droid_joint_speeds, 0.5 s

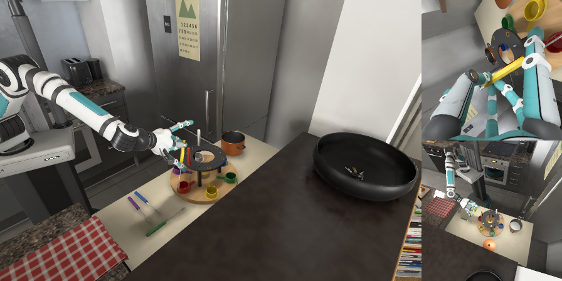R joints -42 40 79 71 56 147, 468 627 292, -25 82 -51, -87 -42 -25, 9, tips 0 -12 146, 96 -32 143, 7 11 146, -7 11 145, -91 -30 145. Torso joints 673. Base. Camera 1188 374 809, -74 39 -55, 47 88 0

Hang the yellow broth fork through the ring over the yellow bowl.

[-0.07, 0.58, -0.73, 0.80, 0.28, 0.27, 1.00, 0.000, 0.000, 0.000, 0.000, 0.000, 0.000, 0.000, 0.000, 0.000, 0.000, 0.000, 0.000, 0.000, 0.000, 0.000, 0.000, 0.000, 0.000, 0.000]
